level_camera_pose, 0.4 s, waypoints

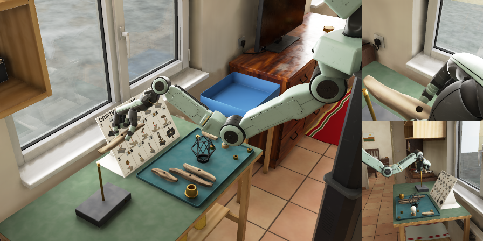R -244 920 1372, -18 87 -46, -93 0 37, 15, tips 21 31 149, 21 75 150, 8 54 76, -14 51 67. Base. Camera 1196, 0 53 85, 100 0 0
R439730593482587454407500537015t500500500i500500500m500500500r500500500 B500500500

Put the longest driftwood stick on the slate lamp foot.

R419710572482586453406500535000t502517496i502484495
